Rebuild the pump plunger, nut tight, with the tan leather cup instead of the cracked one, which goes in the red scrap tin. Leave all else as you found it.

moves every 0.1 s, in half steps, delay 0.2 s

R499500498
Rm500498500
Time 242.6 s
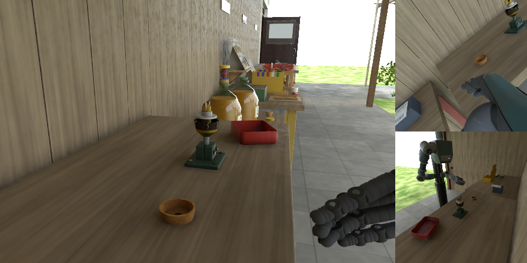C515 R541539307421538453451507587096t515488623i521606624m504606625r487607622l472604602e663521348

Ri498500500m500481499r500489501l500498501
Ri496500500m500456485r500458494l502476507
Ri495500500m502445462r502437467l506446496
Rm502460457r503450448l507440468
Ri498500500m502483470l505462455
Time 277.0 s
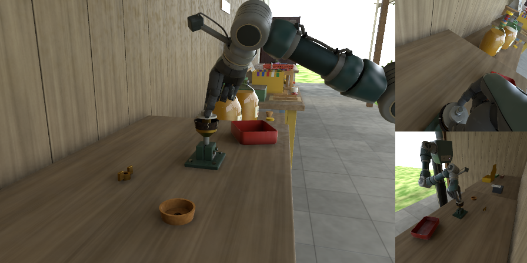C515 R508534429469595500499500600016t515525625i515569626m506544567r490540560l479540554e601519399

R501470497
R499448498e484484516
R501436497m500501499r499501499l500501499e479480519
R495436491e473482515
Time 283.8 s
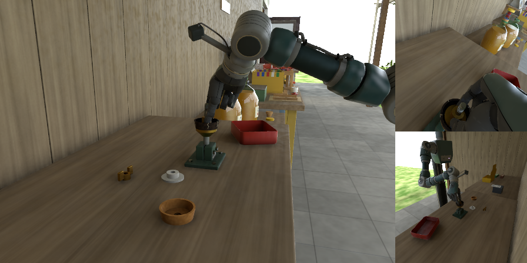C515 R508538429469595500499500600007t515531624i515562625m506544568r490540560l479539554e603519398

R501454497
R501436497m500501498r499501499l500501499
R499426498t500509498e472478519
R499424496t500511497i501491497l500501499e469476522
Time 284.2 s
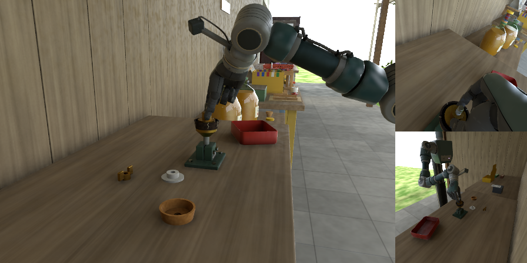C515 R508534429469595500499500600007t515531624i515562625m507544565r491541558l479540553e602519399

R492430496t501512496i502489496r500501499e464476518
R460454487500498500500t501513496i502487496e446478502
R422480478500494500500t502515495i503486495m500500499r500501499e429478489
R399510471500490500500t502516495i503484495e426480479
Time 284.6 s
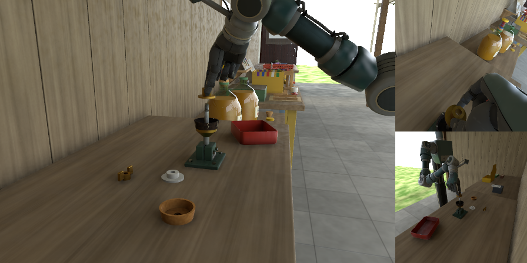C515 R508520429469595500499500600007t515532624i515563625m507545563r490542557l478541552e596515403

R399530471501490502500
R415558476501490502500
R431582480501488502500
R447602483501488502500
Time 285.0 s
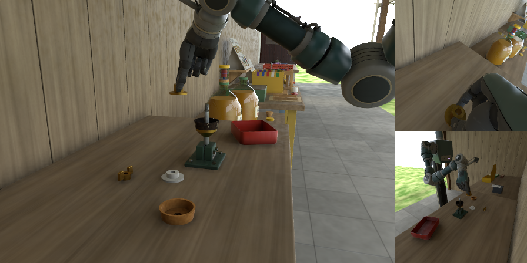C515 R490520424469595498494500600007t515532624i517562625m507545563r490543556l478542551e582510399

R458608486501490504500
R467606489501492502500
R474600491501492502500e495508485
R484586495
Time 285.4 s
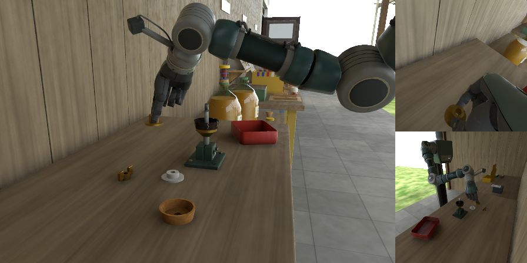C515 R478538421469595496486500599007t515532624i517562625m507545562r490543556l478542551e578512393

R494572495
R501550496
R503532495
Rt503514496i501486495
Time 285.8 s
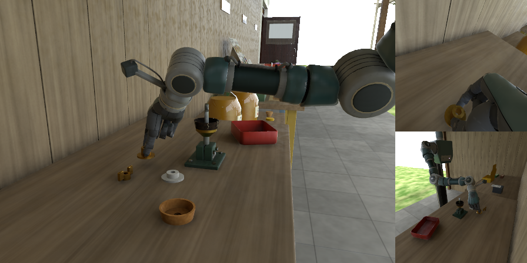C515 R474556421468595495483500599007t515532624i517562625m507545562r490543556l478542551e577514390

Rt503516495i501484494
hold
hold
hold
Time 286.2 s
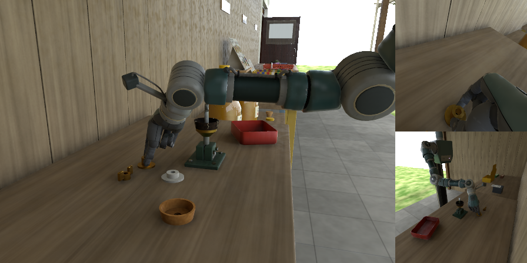C515 R474561420468595495483500599007t516532624i515562625m507545562r490543556l478542551e577514389

R501500497t502513496i502489496
Rt500504499i500496499
Rt500499500i500501500
Rt500499500i500501500
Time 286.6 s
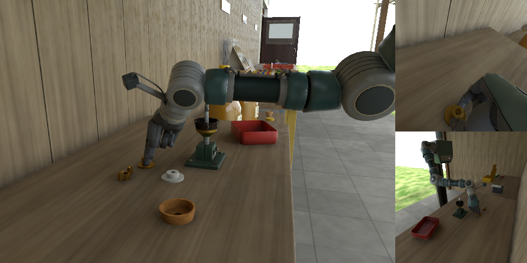C515 R474561420468595495483500599007t516532624i515562625m507545562r490543556l478542551e577514389

Rt500498500i500501500
Rt500498500i500502500
Rt500497500i500503500
Rt500497500i500502500m500500501r500500501
Rm500499505r500499504l500499504
Rt499499500i500501500m500498507l500499503
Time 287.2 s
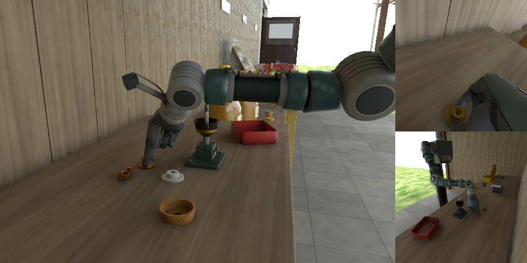C515 R474561420468595495483500599013t516528624i515566625m507545562r490543556l478542551e577514389

R499494498t499497500i500503500m500498505r500497504l501498505
R502470499t499492500i500508500m500500506r500499505l501499504
R504438499t500487500i500513500l501499504
R515410502500502500500t500483500i500516500m500501504r500501503l500500502
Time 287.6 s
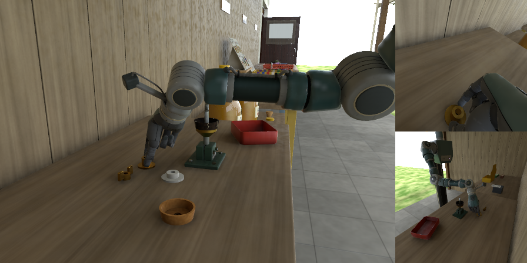C515 R474560420468595495483500599016t515525624i515569625m507543569r490540561l479540556e577514389

R526396502500506500500t500486500i500514500r500500502l500500502e508488525
R536390508499510498500i500508500l500500501e509486529
R543392510501510497500e507486529
R556400512499510498500e513490527
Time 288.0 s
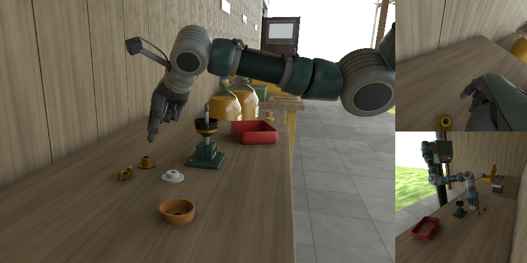C515 R477542421468595496486500599043t515507624i515587625m507544574r490540565l479539559e579513392

R571412513499512498500e524494528
R592440519499512498500
R603468522501512497500
R597494522499510498500
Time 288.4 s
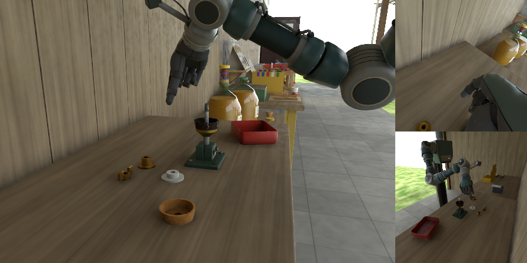C515 R489523424468595498493500600046t515505624i515588625m507544574r490540566l479539560e582511398

R578510515499508498500
R549532508
R521548502
R506556498
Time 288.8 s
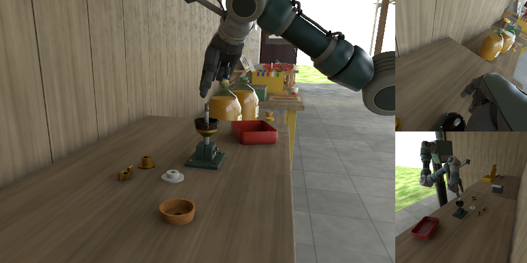C515 R507522429469595500500500600046t515505624i515588625m507544574r490540566l479539560e595515401

R501556497e521510493
R501550497
R501546497
R499534496
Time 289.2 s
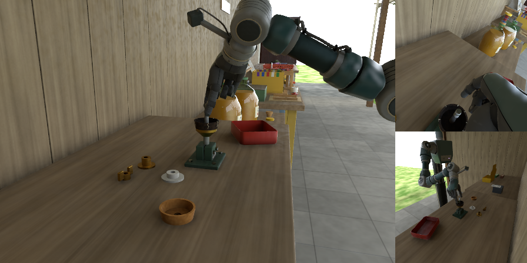C515 R508533429470595500500500600046t515505624i515588625m507544574r490540566l479539560e601518400

R499526496
R501512497
hold
R501498497
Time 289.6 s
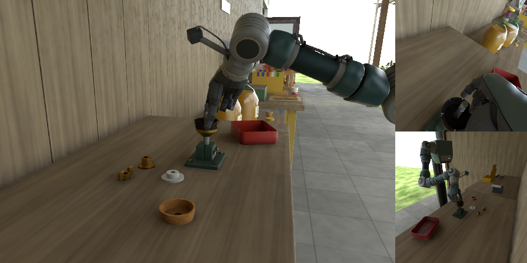C515 R508540429470595500500500600046t515505624i515588625m507544574r490540566l479539560e603519398

Rt500503500i500497500
Rt500509500i500492500
Rt500512500i500488500
Rt500511500i500488500
Rt500498500i500499500
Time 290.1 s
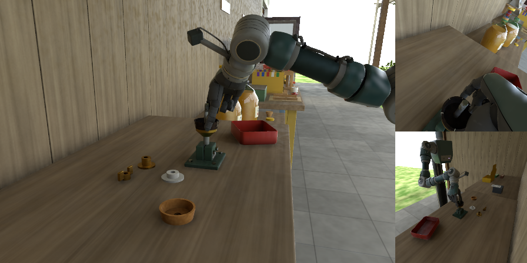C515 R508540429470595500500500600038t515510624i515583625m507544574r490540566l479539560e603519398

Rt501502500i501496500l500500499
Rt501508499i501492499m500500497r500500497l501500497
Rt501510499
Rt500512499i500490499m500500497r500500497l501501497
Ri501489499m500500497r500500497l501500498
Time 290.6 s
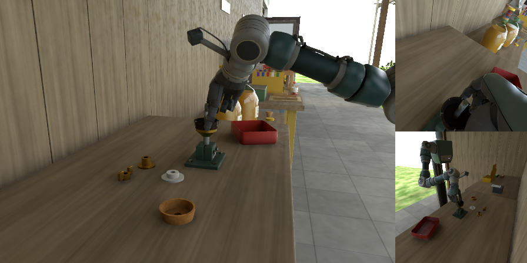C515 R508540429470595500500500600033t515513624i515579625m507544572r490540564l479539558e603519398

Rm500500497l500500498
Rm500500497r500500497l500500498
hold
Rm500500497r500501497l500501498
R501486497
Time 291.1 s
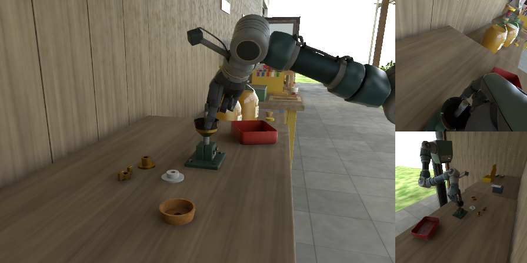C515 R508540429470595500500500600032t515514624i516578626m507544568r490540560l479540554e603519398

R501464497t501511499m500500497l500501498
R499440498m500501498r499501498
R501426497
R502420499e476478522
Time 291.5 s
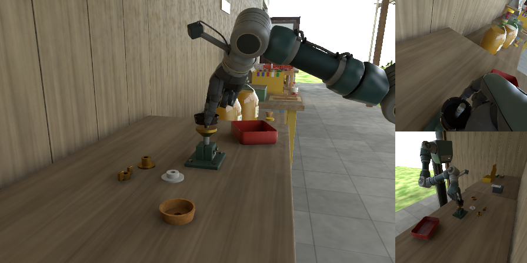C515 R508536429469595500500500600032t515514624i516578626m507544564r490541557l478541552e602519398

R505420503m500501499r500502499l500501499e476476524
R517438522500494500500e499478530
R536468549500484500500e541482537
R553496576500476500500
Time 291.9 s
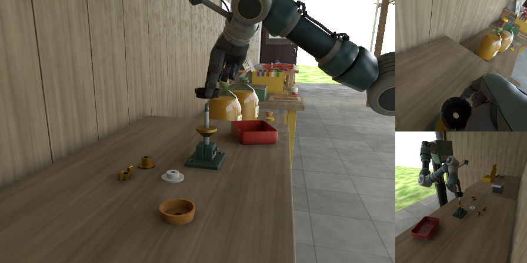C515 R509520430469595500499500600032t515514624i516578626m507545563r490543556l478542551e598515402

R563512587500472500500
R563524587500470500500
R560536584502470499500
R557548583502470499500
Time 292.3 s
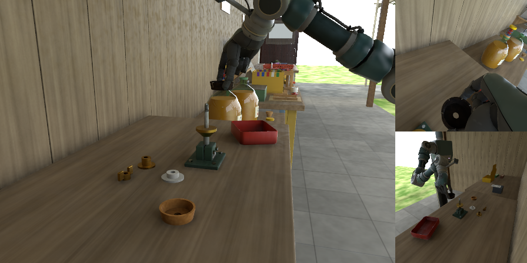C515 R520520445470595494483500598033t515514624i516578626m507546563r490543556l478542551e610512410

R556554579500470500500
R556558579500470500500
R556560577501470502500
R553560574501472502500
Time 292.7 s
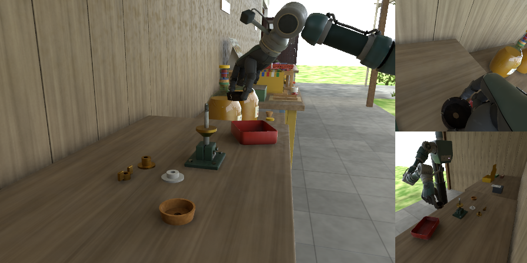C515 R531529462472595488462500592033t515514624i516578626m507546563r490543556l478542551e627507414

R548560565500474500500
R536556547502480499500
R521548527
R509532510
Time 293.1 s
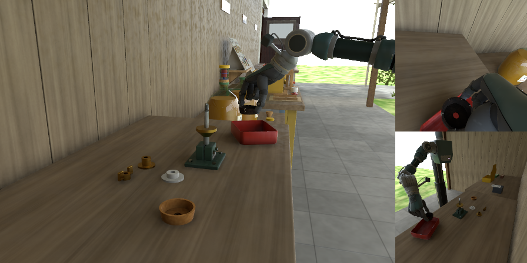C515 R541542476474595482445501583033t515514624i516578626m507546563r490543556l478542551e635503417

hold
R501502496
hold
Rt502510499i500490499
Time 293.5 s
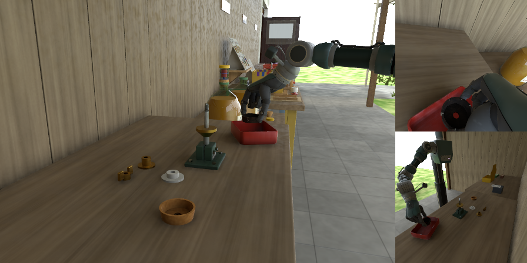C515 R543547479475595483443500582033t515514624i516578626m507546563r490543556l478542551e635503416

R499502498
R499518496500498500500
R497538497
R499550496
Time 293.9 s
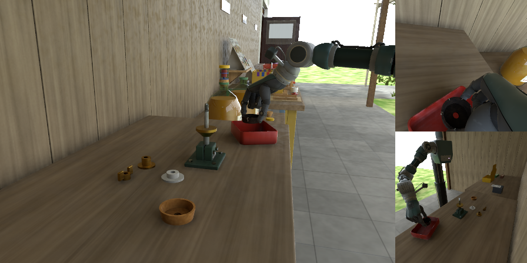C515 R543548479475595483443500582033t516514624i515578626m507546563r490543556l478542551e635503416

R499550498
R501540497
R501528496
R501512497
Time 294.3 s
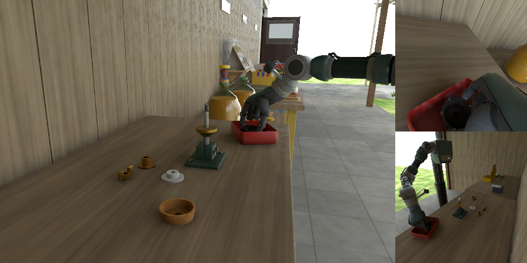C515 R543558479475595482442500582033t516514624i515578626m507546563r490543556l478542551e633506414

hold
Rt499510499
hold
hold
